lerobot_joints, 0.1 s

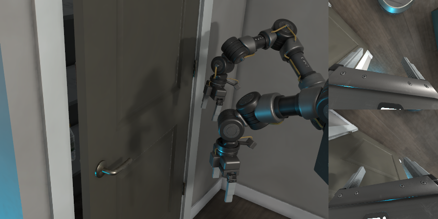R joints -10 125 9 112 -63 25 122, 426 -523 1022, 17 0 -99, -10 100 -1, 110. L joints 135 -17 -137 81 -32 50 -164, 525 -51 1001, 0 0 -100, 0 100 0, 110. Torso joints 642. Camera 909 836 1685, -19 -89 -42, -98 18 5
{"right_j1.pos": -10.5, "right_j2.pos": 124.9, "right_j3.pos": 9.1, "right_j4.pos": 112.2, "right_j5.pos": -63.4, "right_j6.pos": 24.7, "right_j7.pos": 121.6, "right_grip.pos": 100, "left_j1.pos": 134.7, "left_j2.pos": -16.5, "left_j3.pos": -136.5, "left_j4.pos": 81.1, "left_j5.pos": -32.4, "left_j6.pos": 50.1, "left_j7.pos": -163.7, "left_grip.pos": 100, "t1.pos": 641.5}

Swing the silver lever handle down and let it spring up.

{"right_j1.pos": 2.7, "right_j2.pos": 113.9, "right_j3.pos": 0.8, "right_j4.pos": 116.3, "right_j5.pos": -62.3, "right_j6.pos": 12.2, "right_j7.pos": 111.2, "right_grip.pos": 96, "left_j1.pos": 134.6, "left_j2.pos": -16.5, "left_j3.pos": -136.6, "left_j4.pos": 81.2, "left_j5.pos": -32.4, "left_j6.pos": 50.0, "left_j7.pos": -163.7, "left_grip.pos": 100, "t1.pos": 641.4}
